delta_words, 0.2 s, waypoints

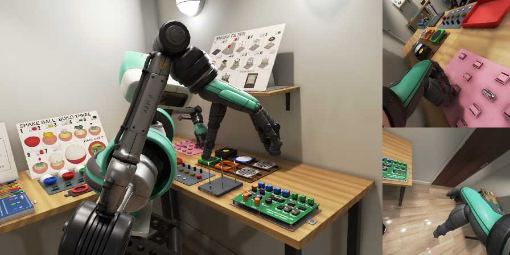R 73 159 501, 0 100 -1, 100 0 7, 96, tips 15 -12 123, 21 106 124, 4 106 125, -13 107 122, -28 104 102. L 12 471 1598, 0 100 -4, -25 4 97, 14, tips 17 -26 106, 17 -67 108, 7 -43 74, -10 -40 66, -22 -39 60. Base. Camera 486, -2 21 98, 100 9 0

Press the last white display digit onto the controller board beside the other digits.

R right 0 L down 4 tipaway 0 open 1i500500499m500500500r500500500l500500500 B500500500
